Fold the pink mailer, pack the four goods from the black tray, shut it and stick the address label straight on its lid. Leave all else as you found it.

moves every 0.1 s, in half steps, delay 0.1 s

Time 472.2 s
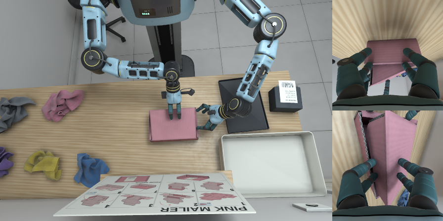C573 R496725310502586448502448414045t519468631i519530631m481530631r481468631e420670350 L529732302442581499499498400055t519535632i519463631m481461632r481540632e588663371

R497492523540500501500t500495500i500505500m500504500r500495500 L582436522509476515500i500512500m500512500r500488500
R500498528537500500500t500494500i500508500m500507500r500494500 L604450546511466530500t500495500i500507500m500512500r500488500e567490581
R499508530530500499500t500496500i500507500m500507500 L613468563516458541500t500495500i500506500m500506500r500494500
R498518527523500501500i500506500 L614482570517450548500i500504499m500506499r500494499
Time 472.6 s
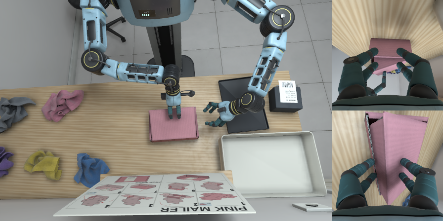C573 R496724313501595468503468405058t519463631i519538631m481538631r481464631e422669350 L541723306435576494514504401035t519526631i519474631m481474632r481526632e598660383

R497526523517500500500r500499500 L612490569518448551500t500493499i500509498m500508498r500492498e551510609
R498528516i500500499 L602494563517452548500t500499499i500501499m500502499r500498499e537516601
R497526512506500500500i500498500m500497500 L592496556515458543500i500500501m500501500e524524590
R497522507i500496500m500496500 L582496553513462538500i500498501e516524578
